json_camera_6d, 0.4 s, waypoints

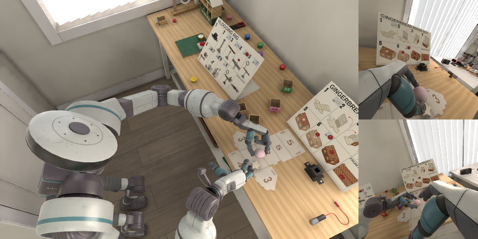R 205 184 960, 7 -29 95, 100 -4 -9, 119, tips 21 -14 152, 30 130 154, 6 130 155. L 390 154 1137, 17 97 15, -99 17 -1, 28, tips 21 -23 153, 22 -88 154, 9 -55 79. Base. Camera 1915, -9 -52 -85
{"right": {"position": [0.205, 0.184, 0.960], "rotation": [-0.066, -0.956, -0.287, 0.995, -0.043, -0.086], "gripper": 0.119, "thumb": [0.021, -0.014, 0.152], "index": [0.030, 0.130, 0.154], "middle": [0.006, 0.130, 0.155]}, "left": {"position": [0.390, 0.154, 1.137], "rotation": [0.035, 0.144, -0.989, -0.985, 0.170, -0.011], "gripper": 0.028, "thumb": [0.021, -0.023, 0.153], "index": [0.022, -0.088, 0.154], "middle": [0.009, -0.055, 0.079]}, "base": [0.000, 0.000, 0.000]}

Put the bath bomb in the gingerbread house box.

{"right": {"position": [0.205, 0.185, 0.960], "rotation": [-0.066, -0.956, -0.288, 0.995, -0.043, -0.086], "gripper": 0.119, "thumb": [0.021, -0.014, 0.152], "index": [0.030, 0.130, 0.154], "middle": [0.006, 0.130, 0.155]}, "left": {"position": [0.390, 0.158, 1.148], "rotation": [0.036, 0.143, -0.989, -0.985, 0.173, -0.011], "gripper": 0.013, "thumb": [0.022, -0.034, 0.152], "index": [0.024, -0.078, 0.153], "middle": [0.009, -0.055, 0.079]}, "base": [0.000, 0.000, 0.000]}
